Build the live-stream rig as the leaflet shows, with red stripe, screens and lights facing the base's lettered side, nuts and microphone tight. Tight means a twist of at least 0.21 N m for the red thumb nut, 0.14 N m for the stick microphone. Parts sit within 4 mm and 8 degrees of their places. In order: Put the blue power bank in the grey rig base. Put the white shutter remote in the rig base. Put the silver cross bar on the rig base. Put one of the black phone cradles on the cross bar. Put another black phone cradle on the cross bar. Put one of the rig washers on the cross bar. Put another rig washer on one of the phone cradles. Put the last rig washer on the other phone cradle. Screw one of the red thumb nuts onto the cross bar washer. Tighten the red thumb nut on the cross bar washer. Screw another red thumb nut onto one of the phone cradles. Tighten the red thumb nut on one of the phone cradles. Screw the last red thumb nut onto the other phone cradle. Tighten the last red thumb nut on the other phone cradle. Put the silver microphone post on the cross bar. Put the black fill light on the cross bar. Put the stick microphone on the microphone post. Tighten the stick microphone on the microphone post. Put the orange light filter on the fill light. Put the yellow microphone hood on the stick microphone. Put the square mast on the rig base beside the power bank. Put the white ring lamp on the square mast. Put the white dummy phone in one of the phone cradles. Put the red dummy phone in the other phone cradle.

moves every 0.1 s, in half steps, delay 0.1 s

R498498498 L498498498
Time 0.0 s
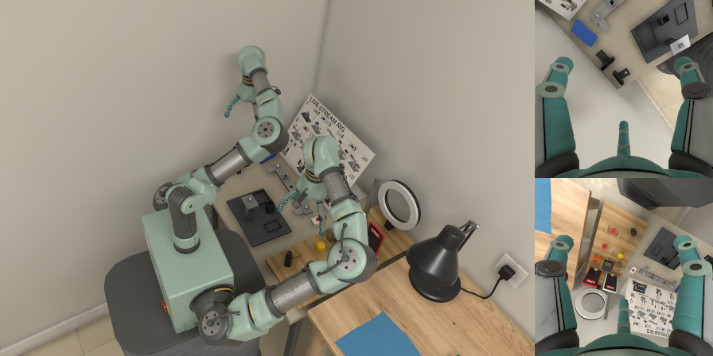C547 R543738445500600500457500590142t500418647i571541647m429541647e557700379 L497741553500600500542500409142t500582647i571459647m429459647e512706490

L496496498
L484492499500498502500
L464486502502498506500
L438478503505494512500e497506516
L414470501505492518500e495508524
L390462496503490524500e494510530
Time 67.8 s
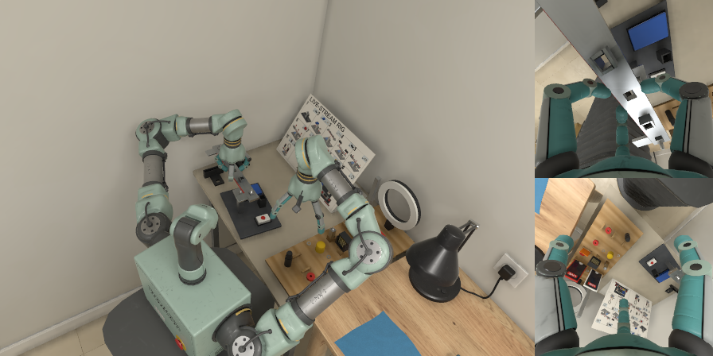C547 R537738444500600500434500575142t500418647i571541647m429541647e570700385 L485781517500600500588500547040t500533634i521485631m480485632e416740520

L522558471500516498500
L509548483
L502528494
hold
hold
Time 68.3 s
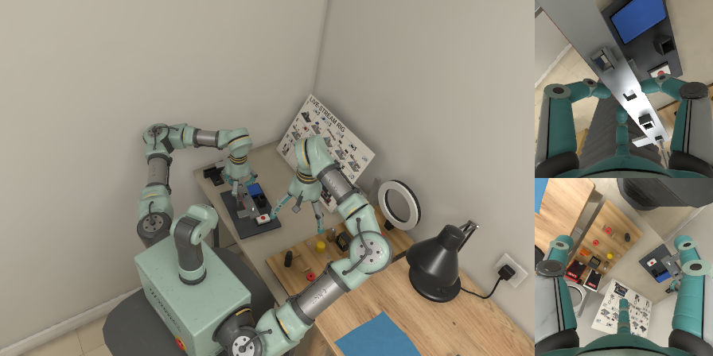C547 R537738444500600500434500575142t500418647i571541647m429541647e570700385 L489792512501600500592499538040t500533634i521485631m480485632e420746522

hold
hold
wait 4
L502496494500498496500
L502496492502498494500
L502496492
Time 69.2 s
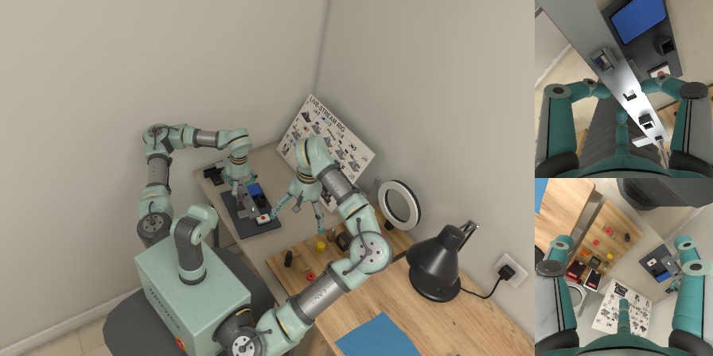C547 R537738444500600500434500575142t500418647i571541647m429541647e570700385 L489792512501600500592499538040t500533634i521485631m480485632e420746522

hold
hold
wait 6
L500502496500498500500
L498506496
L498510498
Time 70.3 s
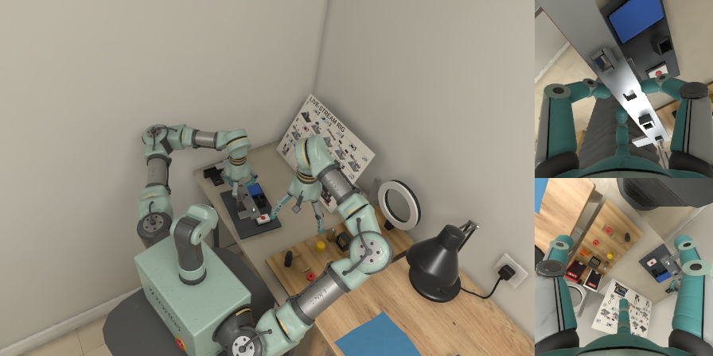C547 R537738444500600500434500575142t500418647i571541647m429541647e570700385 L490793512503600501592497539040t500533634i521485631m480485632e420747522

L498508498
L500512498
L500516496
L500514496
hold
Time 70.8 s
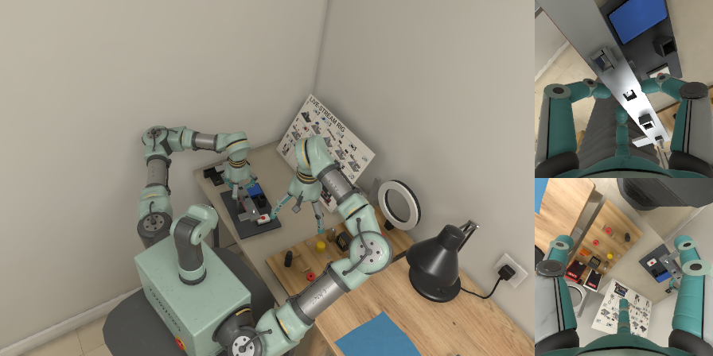C547 R537738444500600500434500575142t500418647i571541647m429541647e570700385 L490796512503600501592497540040t500533634i521485631m480485632e419749522

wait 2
L500496498
L500496500
L500498500
hold
L500500498
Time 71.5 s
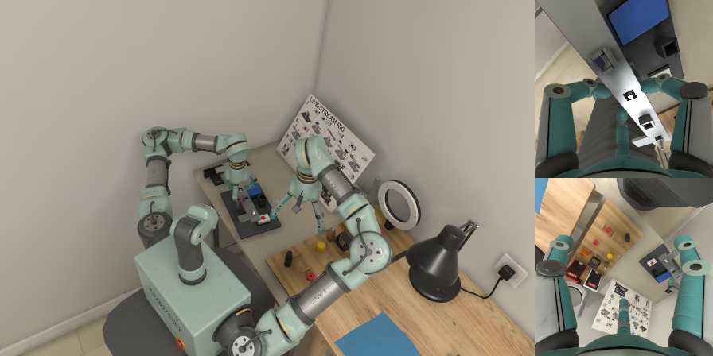C547 R537738443500600500434500575142t500418647i571541647m429541647e570700385 L490798512503600501592497540040t500533634i521485631m480485632e419750522

L500500498
L500502496
L500504496
L500506496
L500510496
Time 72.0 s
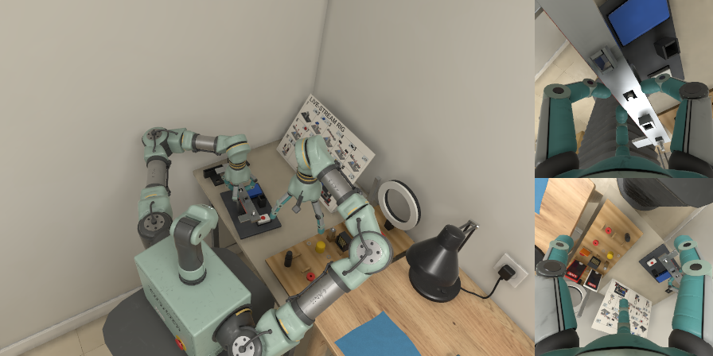C547 R537737443500600500434500575142t500418647i571541647m429541647e570700385 L490799512503600501592496540039t500532633i521485631m480485631e419750522

L500508498
hold
L500496498502498500500
hold
hold
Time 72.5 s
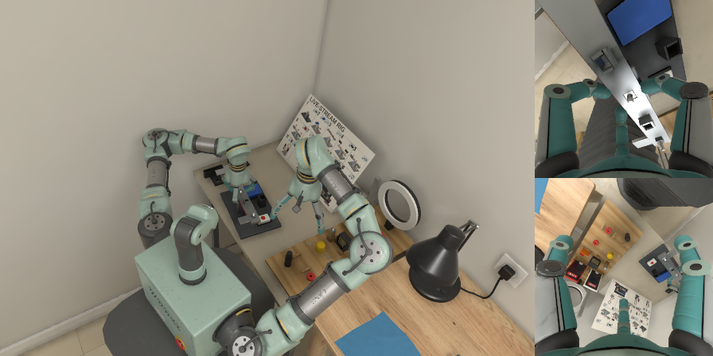C547 R537738444500600500434500575142t500418647i571541647m429541647e570700385 L490801512503600501592497540039t500532633i520485631m480484631e419751522

L500494498500500500500
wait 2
Lt500493497i497505498m503505498
L500492498t500498499i499502499m501502499
L500488498t500501500i501500500m499500500
L500484498t500501502i502499500m498499500
Lt500503505i503498500m497499500
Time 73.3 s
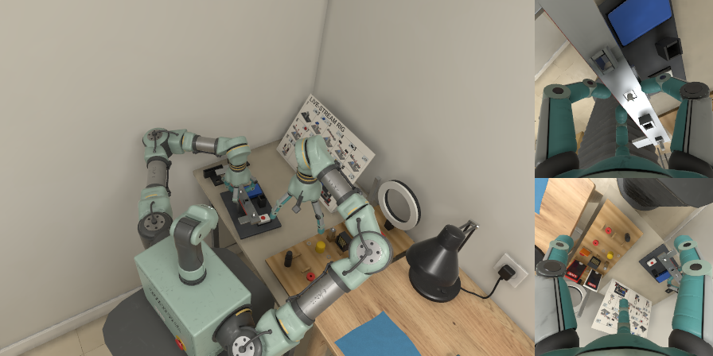C547 R537738443500600500434500575142t500418647i571541647m429541647e570700385 L490800512503600501592497540041t500534634i521484631m480484632e419751522

L500490498t500505507i504498501m496498500
Lt500505506i509497507m490496507
Lt500501501m491498508
Lt500499498i507499505
Lm497501502
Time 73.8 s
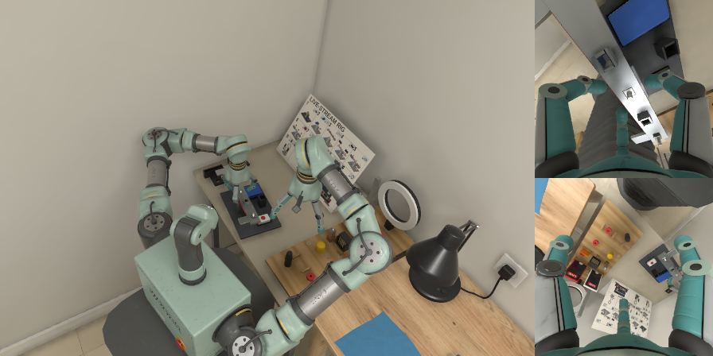C547 R537738443500600500434500575142t500418647i571541647m429541647e570700385 L490799512503600501591497540057t500539641i529481637m471480637e419750522

Lt500499499
Lt500499499
L500482496
L500456496t500501501
L500432496t500501501
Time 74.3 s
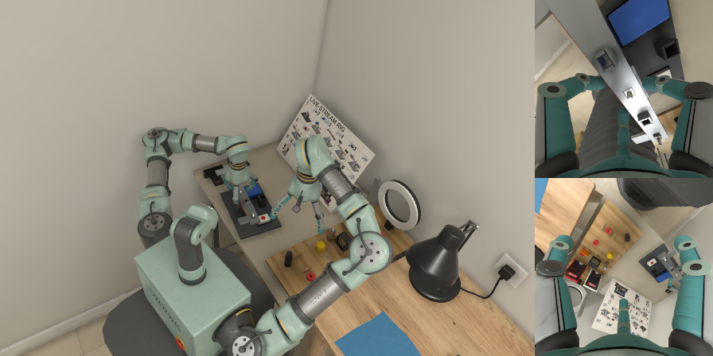C547 R537738443500600500434500575142t500418647i571541647m429541647e570700385 L490798512503600501591497540058t500537638i532481639m468481639e419750522

L500418496
L503412484500504500500
L510406465500512502500
L519400445500522502500
L526396427500530502500
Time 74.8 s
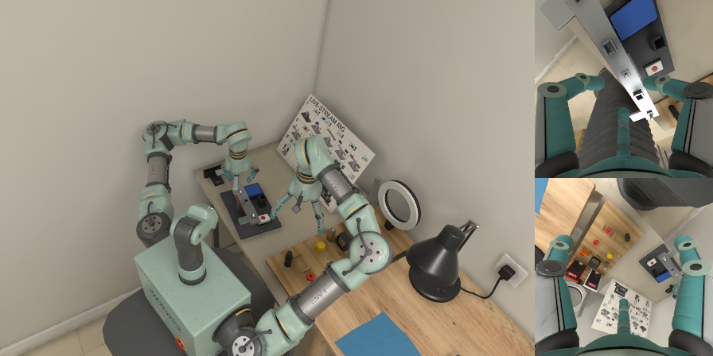C547 R537738443500600500434500575142t500418647i571541647m429541647e570700385 L490782510503600501592496538059t500538639i532481639m468481639e421742522

L530396416500534502500
L529396412498536502500
L529396412498534502500
L529396412498534502500
L528400414500534502500
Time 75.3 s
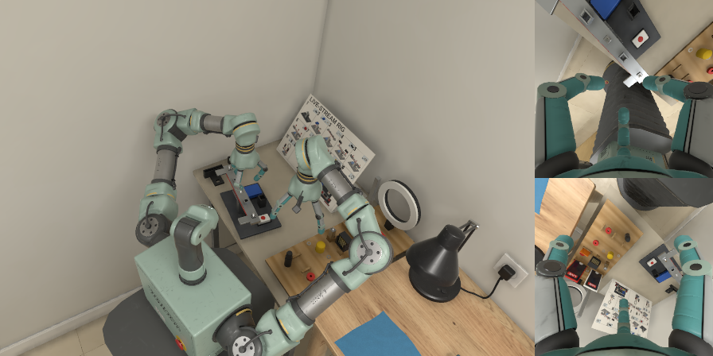C547 R537738443500600500434500575142t500418647i571541647m429541647e570700385 L496761494502600500599498515059t500538639i532481639m468481639e434727519

L526408421500532502500
L522422433500526502500
L517436445498520502500
L512456461498514502500
hold
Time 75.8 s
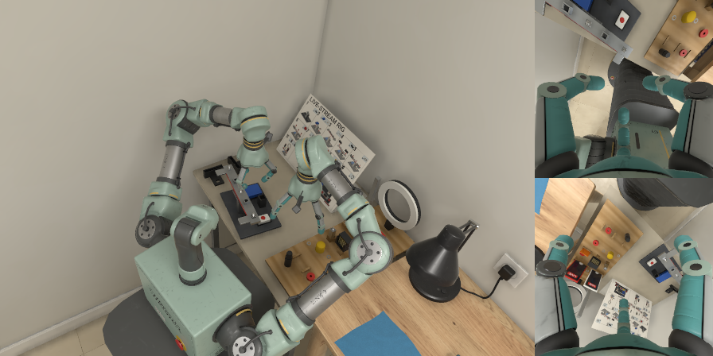C547 R537738443500600500434500575142t500418647i571541647m429541647e569700385 L501743479500600500600500494059t500538639i532481639m468481639e446712512

L502490492
hold
hold
hold
hold
